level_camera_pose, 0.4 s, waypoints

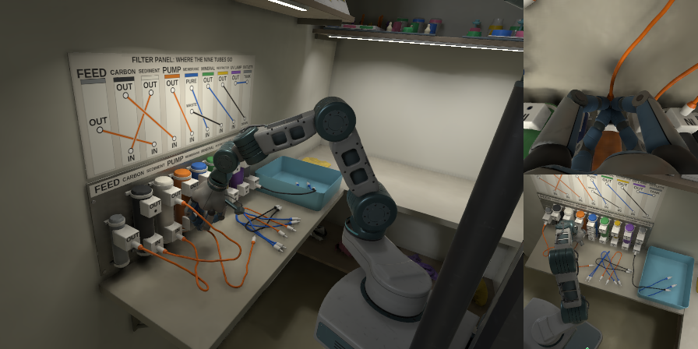R -148 536 816, -32 93 16, -91 -26 -33, 6, tips 0 -16 155, 14 0 155, 0 9 153, -9 0 153. Base. Camera 1472, 3 40 92, 100 -8 0
R463634454468593516409474467006t500500500i500500500m500500500r500500500 B500500500

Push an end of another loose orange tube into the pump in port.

R462634455468593516409474467000t500519489i472500480m500477483r523500483
